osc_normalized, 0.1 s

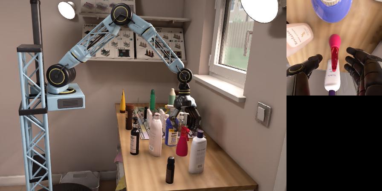R 648 -456 165, -3 -20 -98, 99 -11 0, 72, tips 0 -49 176, 30 45 178, 0 46 178, -30 45 178. Camera -28 -1454 644, 38 89 -25, 92 -38 4

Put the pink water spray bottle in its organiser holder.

[0.000, 0.000, 0.000, 0.000, 0.000, 0.000, 0.33, 0.000, 0.023, 0.000, 0.000, -0.021, 0.000, 0.000, -0.021, 0.000, 0.000, -0.021, 0.000]
